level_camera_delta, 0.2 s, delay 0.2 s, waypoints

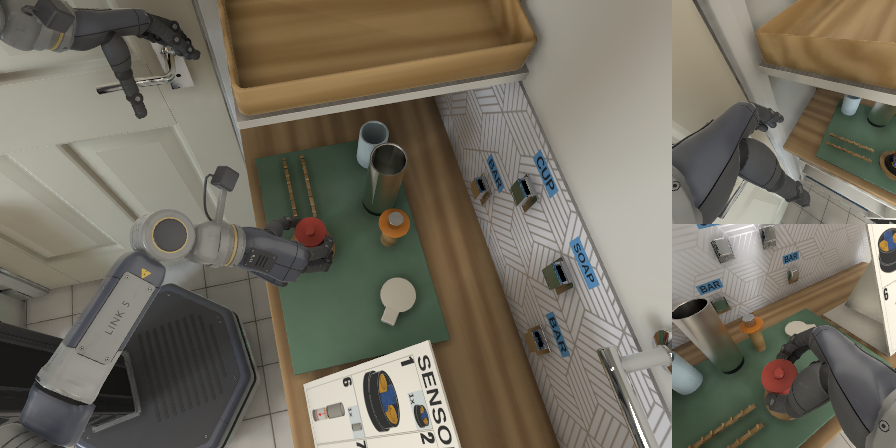R -24 700 259, 42 72 55, 80 0 -61, 45, tips 15 14 124, 24 73 125, 6 74 125, -10 42 56, -22 41 51. L -229 544 434, 38 90 -22, -49 -1 -87, 96, tips 15 12 123, 21 -106 124, 4 -106 125, -13 -107 122, -28 -104 102. Base. Camera 786, 2 93 37, 100 -2 0

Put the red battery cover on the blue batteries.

R502522500499500501485t501513498i500494499m500494499r500499501l501499501 L500500500500500500500 B500500500
